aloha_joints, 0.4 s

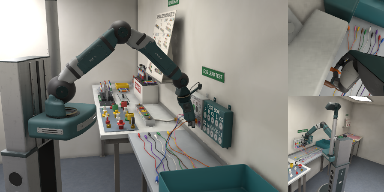R joints -30 41 93 33 113, 578 325 126, 8 68 -72, 22 -72 -66, 0, tips 15 36 106, 19 56 108, 6 46 63. Torso joints 673. Base. Camera 652 -1091 575, -21 95 -22, 98 22 0
[-0.518, 0.722, 1.615, 0.577, 1.967, 0.00, 0.015, 0.036, 0.106, 0.019, 0.056, 0.108, 0.006, 0.046, 0.063, 0.673, 0.000, 0.000, 0.000]

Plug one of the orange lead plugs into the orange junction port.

[-0.516, 0.704, 1.631, 0.573, 1.964, 0.00, 0.016, 0.035, 0.106, 0.019, 0.056, 0.108, 0.006, 0.046, 0.062, 0.673, 0.000, 0.000, 0.000]
